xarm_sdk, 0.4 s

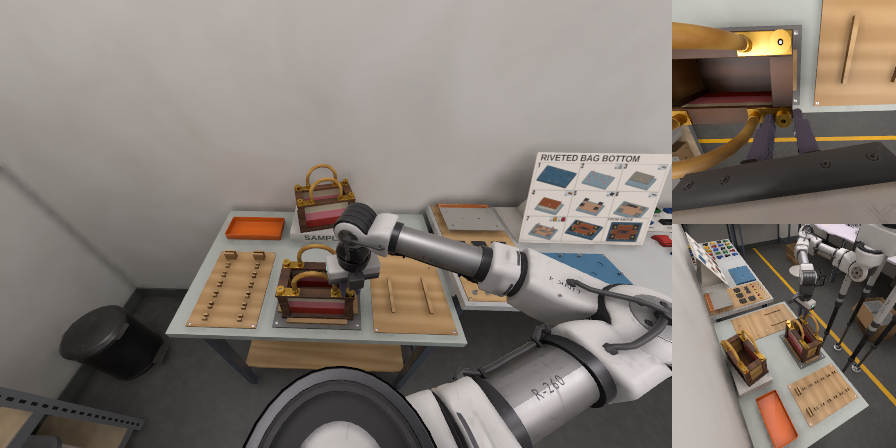R 553 -21 146, 0 0 -100, 20 -98 0, 25. Base. Camera 252 3 665, 72 3 -70, 4 -100 0
arm.set_servo_cartesian([552.6, -21.2, 145.9, -179.9, -0.2, 11.8])
arm.set_gripper_position(191)
base.move(0.0, 0.0, 0.0)

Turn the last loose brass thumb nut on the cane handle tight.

arm.set_servo_cartesian([552.8, -21.1, 145.8, -179.9, 0.0, 65.2])
base.move(-0.1, 0.0, 0.0)
